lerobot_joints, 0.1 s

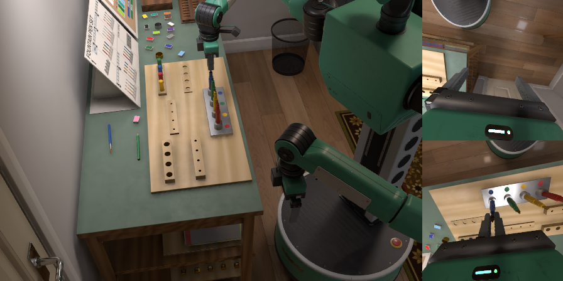R joints 82 100 -82 131 90 -88 55, 354 -477 163, 1 0 -100, 41 91 0, 9. L joints 90 43 -78 111 -85 102 -137, 532 178 244, 0 0 -100, 42 91 0, 110. Torso joints 592. Base. Camera 1037 690 1230, -34 -59 -73, -85 53 -4
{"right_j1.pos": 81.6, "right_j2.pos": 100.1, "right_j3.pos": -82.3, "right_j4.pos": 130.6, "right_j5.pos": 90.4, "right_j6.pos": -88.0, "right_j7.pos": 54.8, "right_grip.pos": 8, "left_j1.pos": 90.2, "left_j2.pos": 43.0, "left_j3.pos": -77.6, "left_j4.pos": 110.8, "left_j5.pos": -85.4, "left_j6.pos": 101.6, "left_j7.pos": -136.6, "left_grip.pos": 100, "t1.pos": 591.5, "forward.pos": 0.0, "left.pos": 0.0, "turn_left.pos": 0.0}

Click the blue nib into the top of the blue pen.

{"right_j1.pos": 81.3, "right_j2.pos": 100.1, "right_j3.pos": -82.6, "right_j4.pos": 130.5, "right_j5.pos": 90.0, "right_j6.pos": -87.5, "right_j7.pos": 54.9, "right_grip.pos": 0, "left_j1.pos": 90.2, "left_j2.pos": 43.0, "left_j3.pos": -77.6, "left_j4.pos": 110.8, "left_j5.pos": -85.4, "left_j6.pos": 101.6, "left_j7.pos": -136.6, "left_grip.pos": 100, "t1.pos": 591.5, "forward.pos": -0.1, "left.pos": -0.1, "turn_left.pos": 0.0}
